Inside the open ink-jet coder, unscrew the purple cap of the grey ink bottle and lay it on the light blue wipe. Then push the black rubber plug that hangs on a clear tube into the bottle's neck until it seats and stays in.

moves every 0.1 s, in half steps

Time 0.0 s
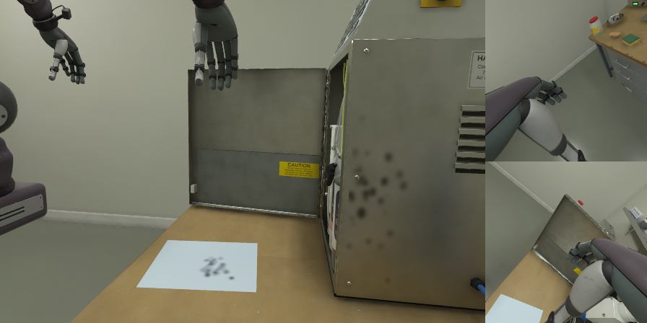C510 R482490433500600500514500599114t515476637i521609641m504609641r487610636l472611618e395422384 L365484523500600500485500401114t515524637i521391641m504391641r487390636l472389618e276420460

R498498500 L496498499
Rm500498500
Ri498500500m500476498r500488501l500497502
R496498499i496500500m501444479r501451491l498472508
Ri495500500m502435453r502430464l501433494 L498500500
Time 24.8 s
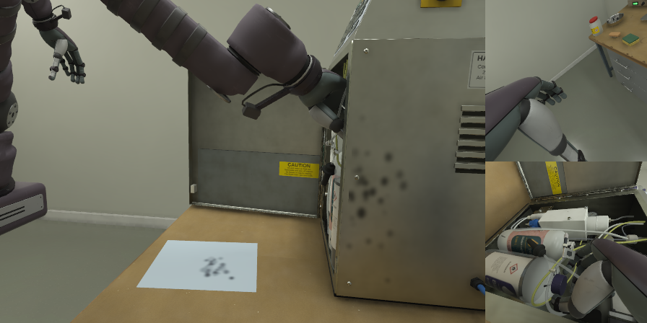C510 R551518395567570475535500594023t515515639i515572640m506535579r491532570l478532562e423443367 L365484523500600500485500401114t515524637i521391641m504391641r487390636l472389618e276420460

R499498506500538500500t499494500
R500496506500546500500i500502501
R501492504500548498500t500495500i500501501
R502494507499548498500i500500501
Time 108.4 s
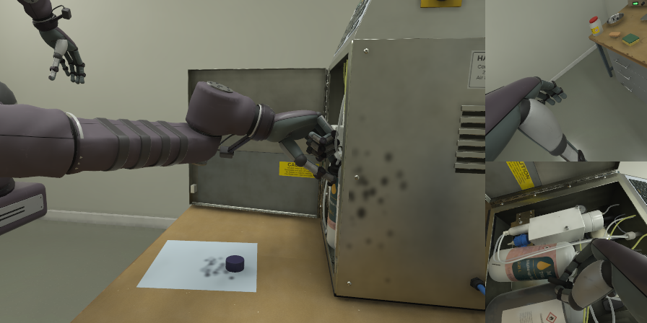C510 R542531407569568476562460567000t515532639i515551640m506535574r491533564l477533558e422509337 L365484523500600500485500401114t515524637i521391641m504391641r487390636l472389618e276420460

Rt500504499i500496499m500500496r500501497l500501497
Rm500500496r500501497l500501497
Rm500501498r500501498
hold
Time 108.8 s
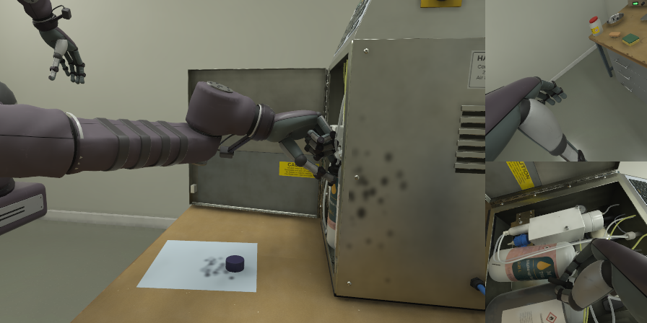C510 R542531407569568476562460567000t515531639i515551641m507536570r491534561l477534555e422509337 L365484523500600500485500401114t515524637i521391641m504391641r487390636l472389618e276420460

hold
hold
R494496500
R488492499m500500501r500500501l500499501
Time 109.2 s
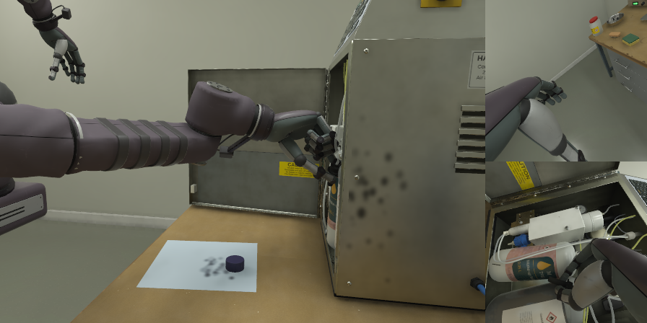C510 R542531407569568476562460567000t515531639i515551641m507536570r491534561l477534555e422509337 L365484523500600500485500401114t515524637i521391641m504391641r487390636l472389618e276420460

R478486499
R472482497498500500500e484472490
R468474494492500498500e480446489 Le502498500
R471464491486498497500
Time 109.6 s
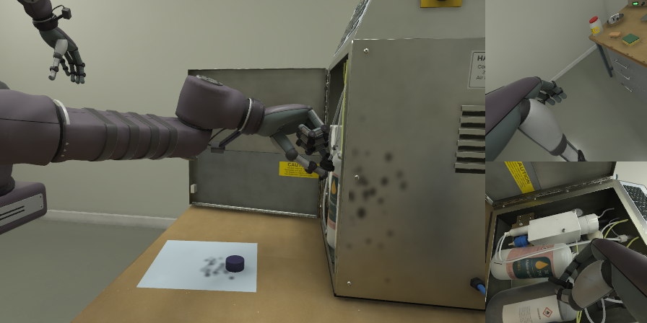C510 R537528406570567474562462568000t515531639i515551641m507536570r491534562l477533556e419505336 L365484523500600500485500401114t515524637i521391641m504391641r487390636l472389618e276420460

R477456486478496497500
R484448483474496496500
R490444483471494493500t499505499i501495498
R494442482471492491500t499506498i501494497m500500499r500500499l500501499
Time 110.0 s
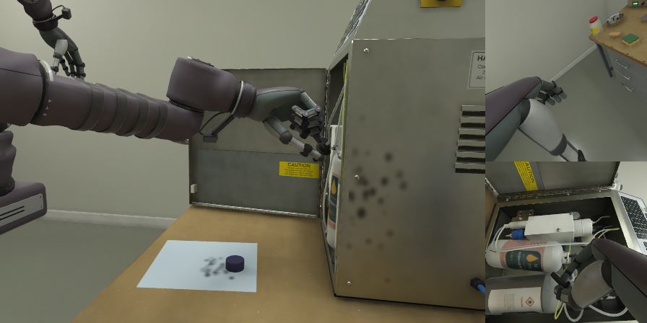C510 R535520403572561467559469574000t517531639i515551641m507536570r491534562l477533556e415492335 L365484523500600500485500401114t515524637i521391641m504391641r487390636l472389618e276420460

R499442481472492489500t498507498i501493497m500501498r500501498e485454502
R502446484476492490500t497509498i501493497m500501497r500501497l500501498e485464500
R501456488482494491500i501492497m500501497l500501498
R500468492487496495500t496509497i501493497r500501498
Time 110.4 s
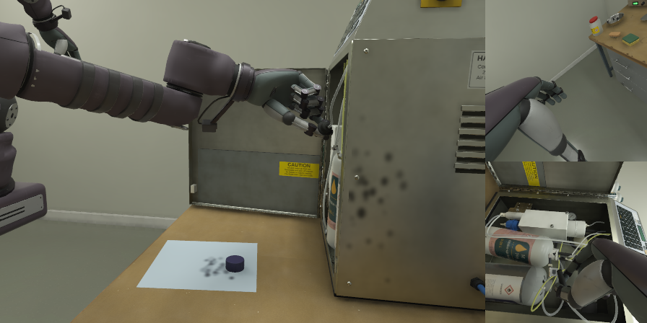C510 R536510400578551462554478581000t519535639i516547639m507537567r491535559l477535553e413485335 L365484523500600500485500401114t515524637i521391641m504391641r487390636l472389618e276420460

R500482494l500501499
Rt495507498i501493497m500500499
Rt497506498
hold
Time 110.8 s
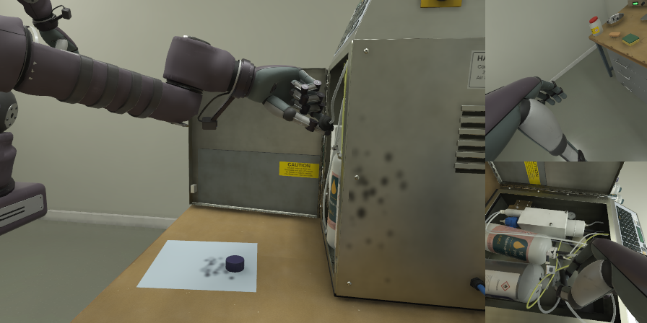C510 R536509399578549462553479582000t519536638i516546639m507537566r491536558l477536552e412483335 L365484523500600500485500401114t515524637i521391641m504391641r487390636l472389618e276420460

hold
R498494501
Rl500500499 L498504500
Re498500501 L498508500e500510500
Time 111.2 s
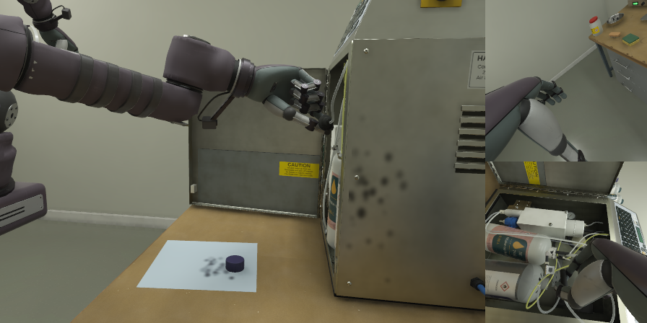C510 R536509400578549462553479582000t519536638i516546639m507537566r491536558l477536552e412483335 L365484523500600500485500401114t515524637i521391641m504391641r487390636l472389618e276420460

R498496500e497502503 L498514500e500516500
Re495502503 L496520501e500524500
Re495500505 L496524501e500526500
Re494500507 L498530501e500530500
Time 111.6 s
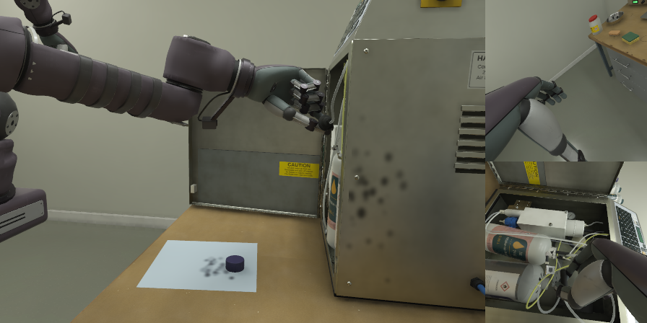C510 R536509400578549462553479582000t519536638i516546639m507537566r491536558l477536552e412484335 L365488523500600500485500401114t515524637i521391641m504391641r487390636l472389618e276424460

R498494500e492500508 L498534500e502536500
Re491502510 L498538500e500540500
Re489502510 L498542500e500544500
Re489504512 L498544500e500546500
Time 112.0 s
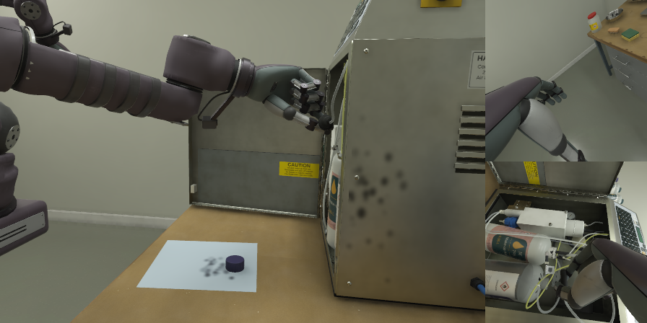C510 R536509400578549462553479582000t519536638i516546639m507537566r491536558l477536552e410485337 L365494523500600500485500401114t515524637i521391641m504391641r487390636l472389618e276430460

Re488504514 L498548500e500550500
Re486504515 L498550500e500552500
Re485504517 L496552501e500552500
Re485506517 L496554501e500552500
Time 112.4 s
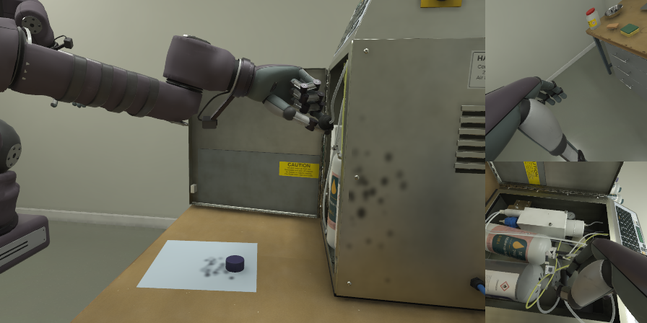C510 R536509400578549462554479582000t519536638i516546639m507537566r491536558l477536552e408485339 L365504523500600500485500401114t515524637i521391641m504391641r487390636l472389618e276439460

Re485506519 L498556501e500552502
Re485508519 L498556500e501552502
Re484508521 L498554500e501552502
Re484508521 L498552500e500552500
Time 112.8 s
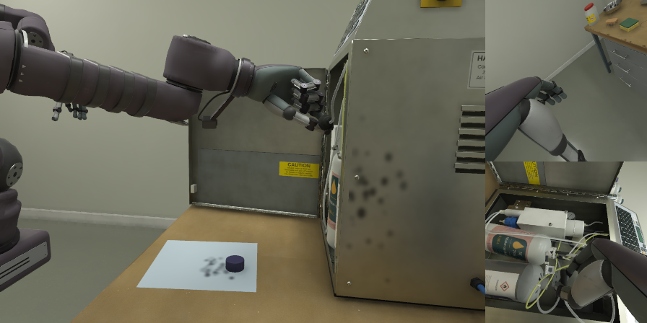C510 R536509400578549462553479582000t519536638i516546638m507537566r491536558l477536552e405487342 L365514523500600500485500401114t515524637i521391641m504391641r487390636l472389618e276448460

Re484508523 L498550500e500552500
Re484510523 L498548500e500552500
Re483510525 L498546500e500552500
Re483510527 L498542500e500552498
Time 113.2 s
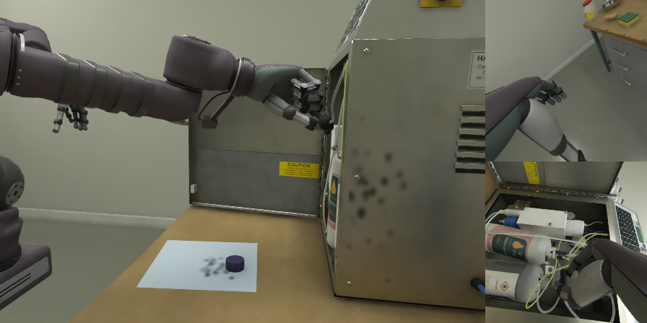C510 R536509400578549462553479582000t519536638i516546638m507537566r491536558l477536552e403489346 L365522523500600500485500401114t515524637i521391641m504391641r487390636l472389618e276457460

Re483508525 L498538500e500546498
R498498500e486508521 L498534500e500538500
Re489508518 L498530501e500532500
Re492506515 L498526501e500526500
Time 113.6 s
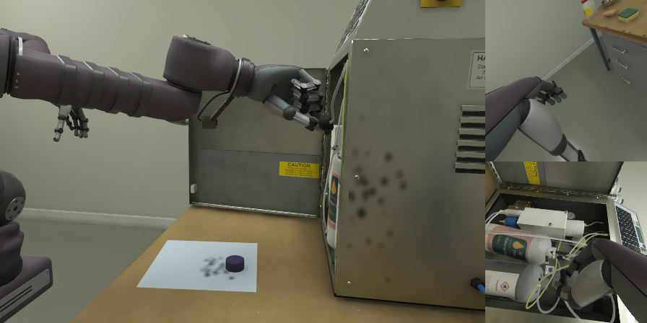C510 R536509400578549462553479582000t519536638i516546638m507537566r491536558l477536552e400490350 L365529523500600500485500401114t515524637i521391641m504391641r487390636l472389618e276465460

L498520500e500520500
L498514500e500514500
L498510500e500510500
hold
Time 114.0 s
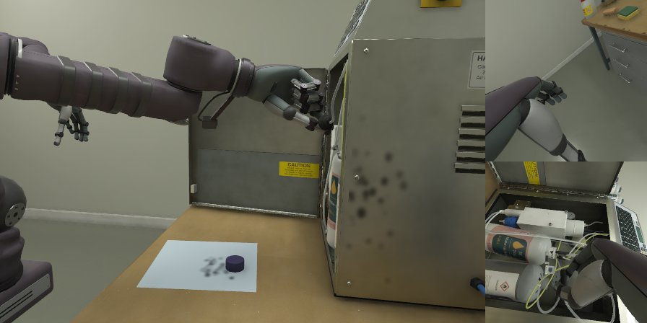C510 R536509400578549462554479582000t519536638i516546638m507537566r491536558l477536552e399491352 L365531523500600500485500401114t515524637i521391641m504391641r487390636l472389618e276468460

hold
hold
R498500501504500501500
R498506501510500502500
R497512503519502507500
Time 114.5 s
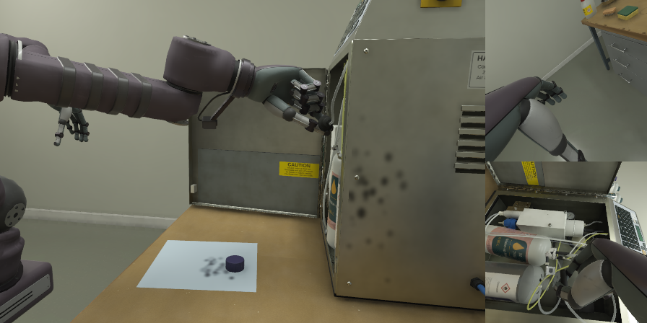C510 R536509400578551462554478581000t519536638i516546638m507537566r491536558l477536552e399492351 L365532523500600500485500401114t515524637i521391641m504391641r487390636l472389618e276468460

R497518503529504509500
R497522505534506513500
R497526505538508514500
R496528507538508514500
